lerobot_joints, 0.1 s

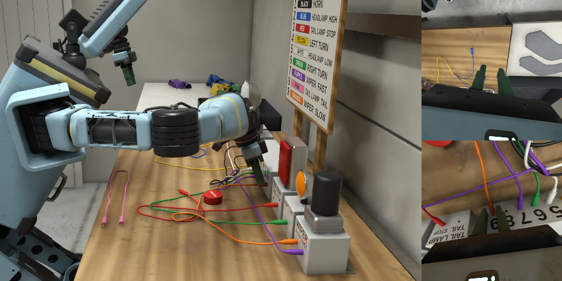R joints 132 51 -101 99 77 -76 66, 606 -298 51, 34 -8 -94, 26 97 2, 19. L joints 153 88 -83 125 111 -104 13, 366 393 217, 23 -14 -96, 50 87 0, 26. Torso joints 338. Base. Camera 78 -1334 519, 33 90 -30, 94 -33 3
{"right_j1.pos": 132.0, "right_j2.pos": 50.6, "right_j3.pos": -101.2, "right_j4.pos": 99.5, "right_j5.pos": 77.4, "right_j6.pos": -76.0, "right_j7.pos": 66.1, "right_grip.pos": 18, "left_j1.pos": 153.1, "left_j2.pos": 87.7, "left_j3.pos": -83.4, "left_j4.pos": 124.9, "left_j5.pos": 111.4, "left_j6.pos": -104.3, "left_j7.pos": 12.6, "left_grip.pos": 24, "t1.pos": 338.2, "forward.pos": 0.0, "left.pos": 0.0, "turn_left.pos": 0.0}

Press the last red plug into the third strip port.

{"right_j1.pos": 134.7, "right_j2.pos": 51.6, "right_j3.pos": -100.2, "right_j4.pos": 101.4, "right_j5.pos": 79.8, "right_j6.pos": -78.0, "right_j7.pos": 62.7, "right_grip.pos": 18, "left_j1.pos": 153.2, "left_j2.pos": 87.7, "left_j3.pos": -83.4, "left_j4.pos": 124.9, "left_j5.pos": 111.5, "left_j6.pos": -104.3, "left_j7.pos": 12.7, "left_grip.pos": 24, "t1.pos": 337.8, "forward.pos": 0.1, "left.pos": 0.0, "turn_left.pos": 0.0}
